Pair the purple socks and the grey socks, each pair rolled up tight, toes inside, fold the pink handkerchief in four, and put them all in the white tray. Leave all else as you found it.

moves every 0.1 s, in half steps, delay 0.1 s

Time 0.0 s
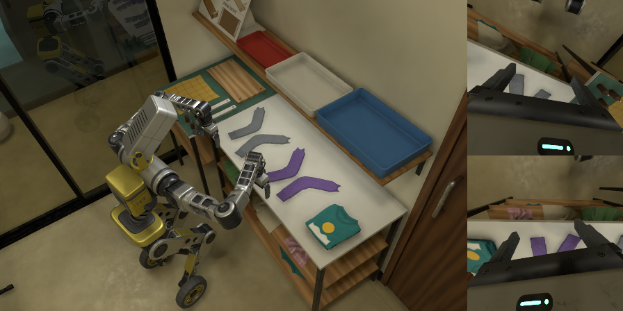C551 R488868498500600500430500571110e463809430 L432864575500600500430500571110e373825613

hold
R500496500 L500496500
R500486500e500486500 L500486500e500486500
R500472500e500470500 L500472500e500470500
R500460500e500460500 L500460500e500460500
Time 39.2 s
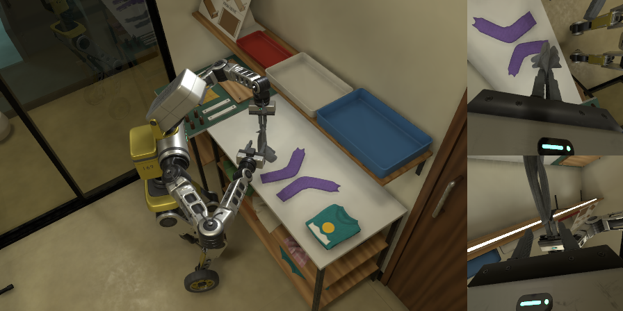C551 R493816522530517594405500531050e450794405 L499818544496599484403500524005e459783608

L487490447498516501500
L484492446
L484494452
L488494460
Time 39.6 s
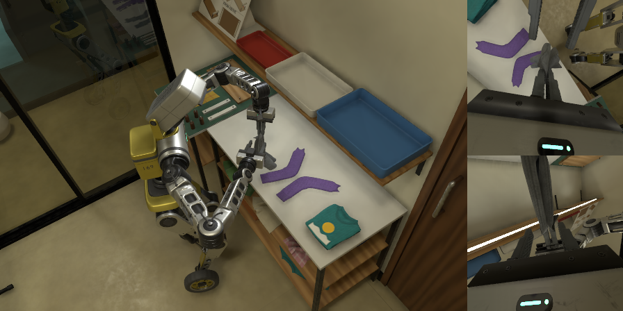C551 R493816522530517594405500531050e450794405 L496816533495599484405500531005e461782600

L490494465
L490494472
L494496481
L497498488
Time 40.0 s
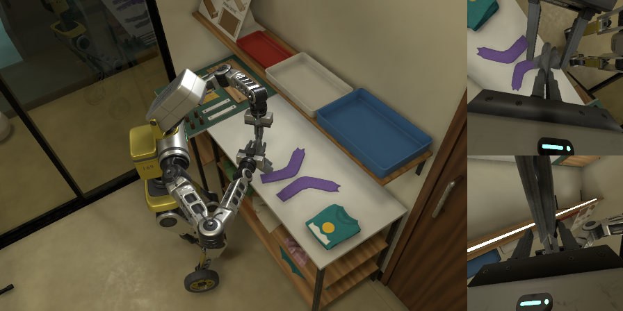C551 R493816522530517594405500531050e450794405 L494815526495598483405500531005e462781595

hold
hold
hold
hold
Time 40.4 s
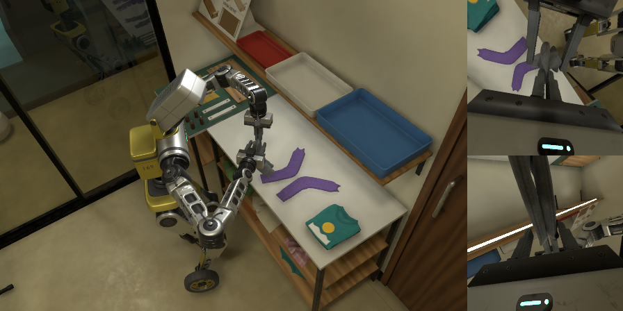C551 R493816522530517594405500531050e450794405 L494815526495598483405500531005e462781595

hold
hold
hold
hold
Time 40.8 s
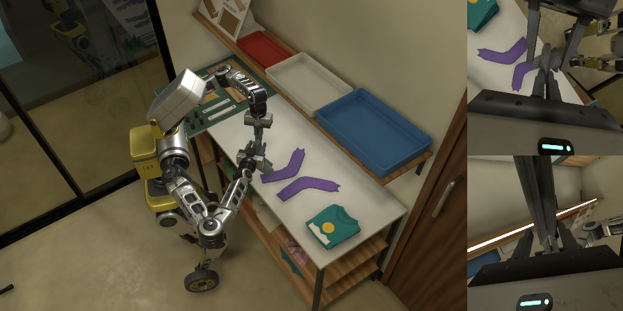C551 R493816522530517594405500531050e450794405 L494815526495598483405500531005e462781595

hold
hold
hold
hold
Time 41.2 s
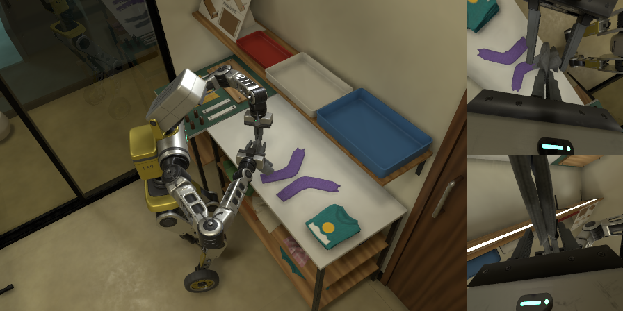C551 R493816522530517594405500531050e450794405 L494815526495598483405500531005e462781595

hold
hold
hold
R500500500500500500460
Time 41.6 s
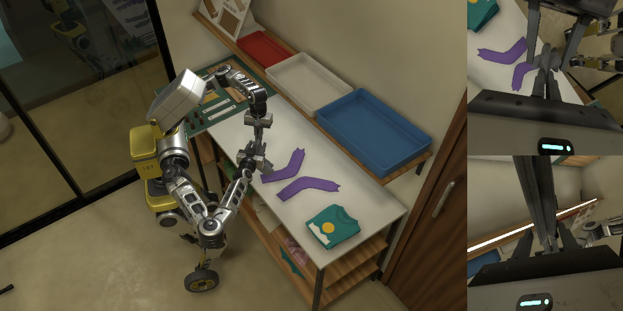C551 R493816522530517594405500531050e450794405 L494815526495598483405500531005e462781595

R500500500500500500460
R500500500500500500460
R500500500500500500488
hold
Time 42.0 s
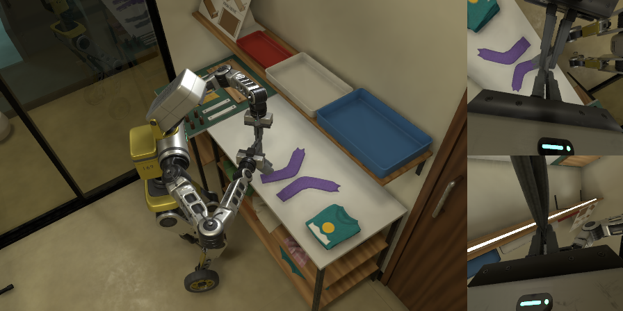C551 R493816522530517594405500531007e450794405 L494815526495598483405500531006e462781595

L497500499
hold
hold
hold
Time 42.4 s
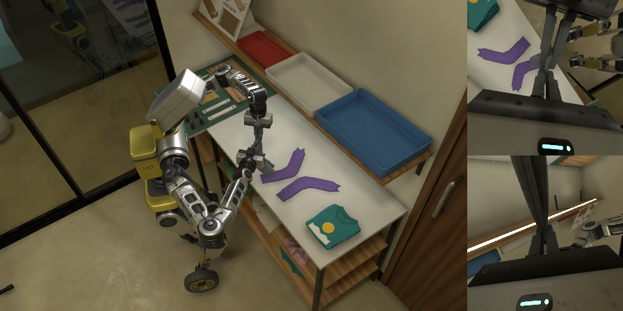C551 R493816522530517594405500530007e450794405 L494815526495598483405500531006e462781595

hold
hold
hold
hold
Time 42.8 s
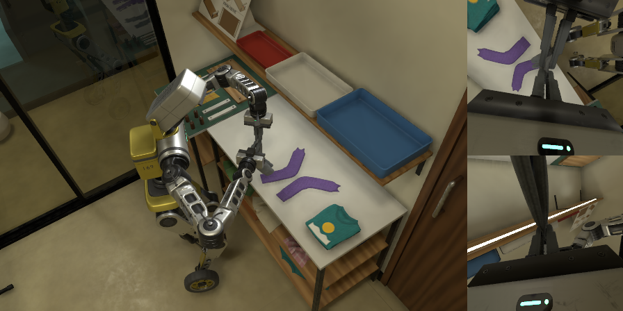C551 R493816522530517594405500530007e450794405 L494815526495598483405500531006e462781595

hold
hold
hold
hold
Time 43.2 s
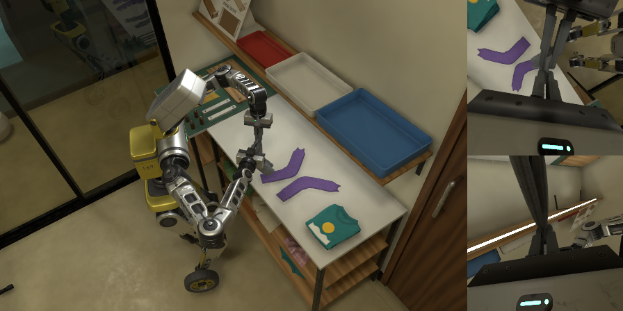C551 R493816522530517594405500530007e450794405 L494815526495598483405500531006e462781595

hold
hold
hold
hold
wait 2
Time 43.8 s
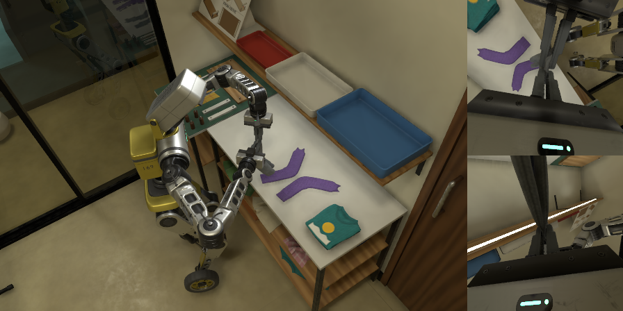C551 R493816522530517594405500530007e450794405 L494815526495598483405500531006e462781595

hold
hold
hold
hold
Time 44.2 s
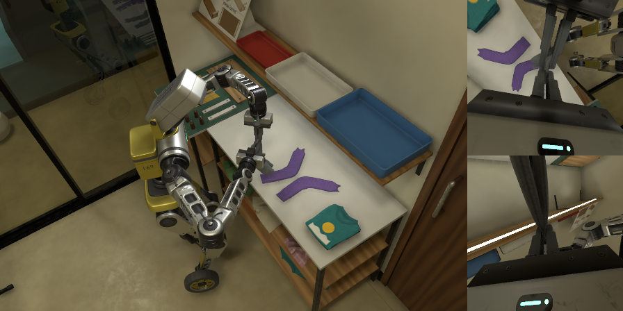C551 R493816522530517594405500530007e450794405 L494815526495598483405500531006e462781595

hold
hold
hold
hold
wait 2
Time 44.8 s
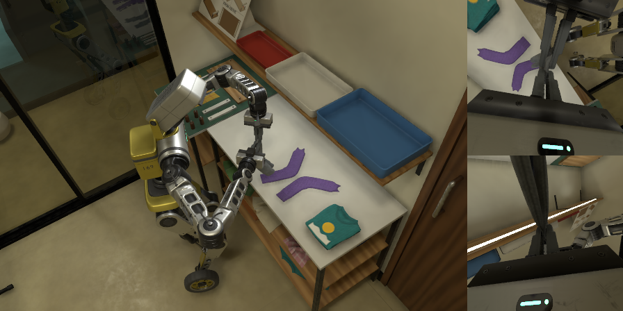C551 R493816522530517594405500530007e450794405 L494815526495598483405500531006e462781595

hold
hold
hold
hold
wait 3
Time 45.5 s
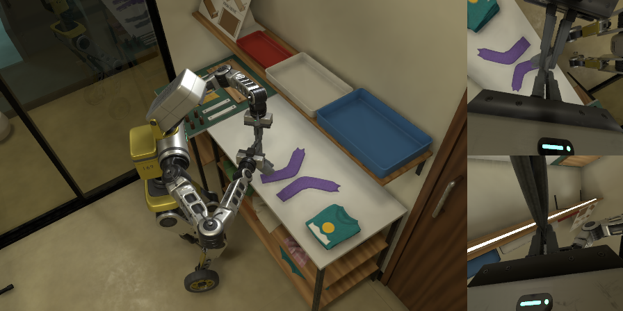C551 R493816522530517594405500530007e450794405 L494815526495598483405500531006e462781595

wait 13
L500500500500500500540
L500500500500500500540
R500500500 L500500500500500500531
hold
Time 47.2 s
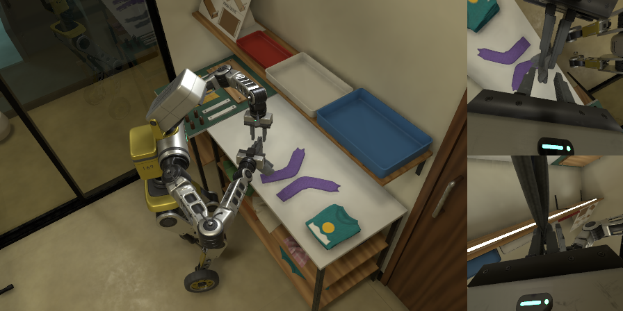C551 R493816522530517594405500531007e450794404 L494815526495598483405500531046e462781595

hold
hold
L499500498
L498502494498500501500
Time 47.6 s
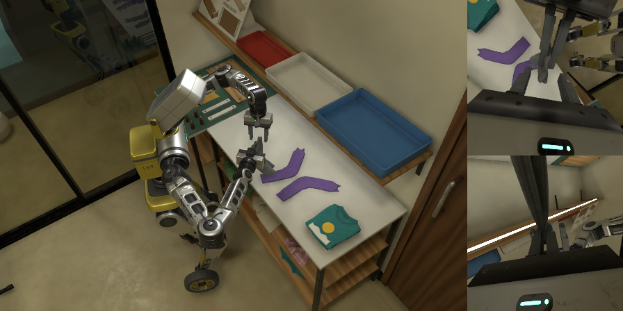C551 R493816522530517594405500531007e450794404 L494815526495598483405500531054e462781595

R500500500503502512500 L495506489496500502500
R500500500516508548500 L494510481493500503500
R500500500527514580500 L492512475491500504500
R500500500530516594500 L491512473489500505500
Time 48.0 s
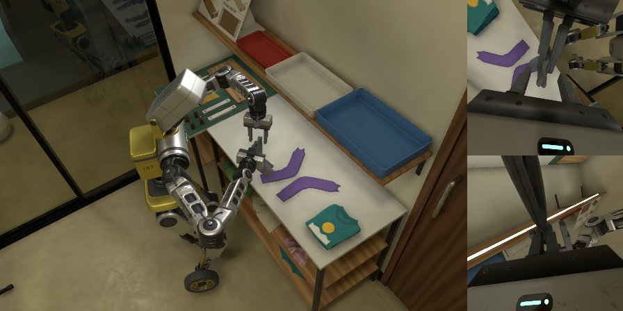C551 R493816522530517594410474534007e450794404 L493817523493598479405500531054e463783594

R500500500531518595500 L492512475491500504500
R500500500530518594500 L494508481492500501500e503506497
R500500500530516592500e501494502 L495506487
R499498503529516590500 L498502496498500501500
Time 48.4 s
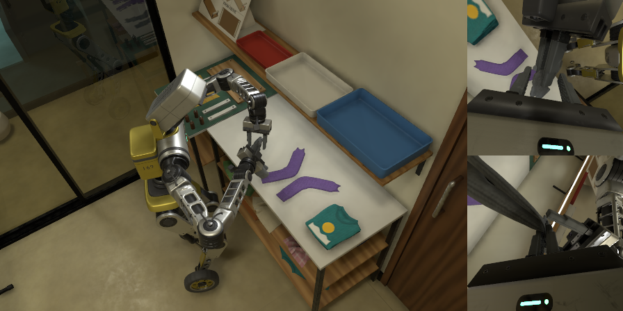C551 R493816522530517594457415529007e450793405 L492819518492596473405500531054e463785594

R498500501528516588500e501512497
R499502498529516590500 L500500500
R500500500530516592500
R500498500530516592500e500500500
